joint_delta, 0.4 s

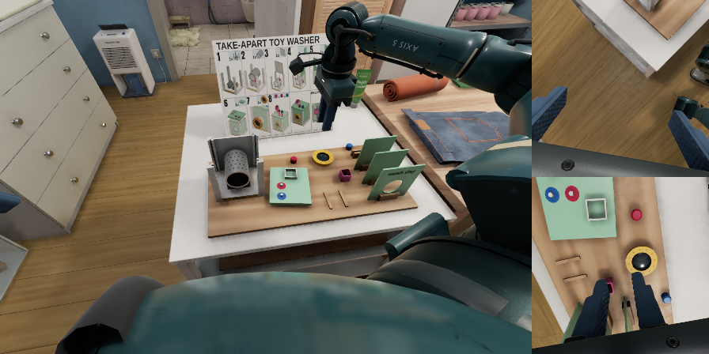R joints 90 71 -86 98 -89 94 -43, 445 -398 187, -1 1 -100, 94 -35 -1, 26. L joints 129 53 -104 119 -69 74 -16, 412 154 339, 26 -26 -93, -96 -19 -22, 110. Torso joints 371. Base. Head -29 49. Camera 98 -38 524, 58 -32 -75, -48 -88 0

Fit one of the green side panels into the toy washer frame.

R482620512480496503360500 L500500500500500500501500 B500500500
